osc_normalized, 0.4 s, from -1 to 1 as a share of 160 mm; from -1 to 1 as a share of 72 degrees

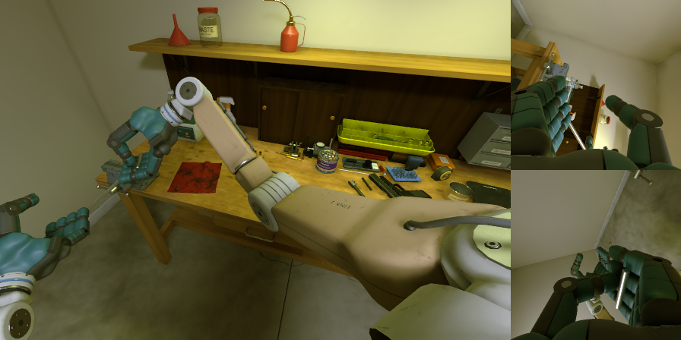R 657 76 351, 10 85 -52, -14 -51 -85, 0, tips 0 23 153, 43 34 184, 14 34 184, -14 34 184, -43 34 184. L 634 269 279, 100 -8 2, 1 29 96, 73, tips 0 32 180, 43 -67 185, 14 -67 185, -14 -67 185, -43 -67 185. Camera 97 -38 694, 67 -36 -65, -46 -89 0

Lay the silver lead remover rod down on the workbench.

[-0.171, -0.550, -0.140, 0.004, -0.024, -0.071, 1.00, 0.000, 0.000, 0.000, 0.000, -0.008, -0.003, 0.000, -0.006, -0.003, 0.000, -0.007, -0.004, 0.000, -0.008, -0.003, -0.257, 0.105, -0.071, 0.000, 0.000, 0.000, 0.07, 0.000, 0.007, 0.000, 0.000, 0.024, -0.004, 0.000, 0.024, -0.004, 0.000, 0.024, -0.004, 0.000, 0.024, -0.004]
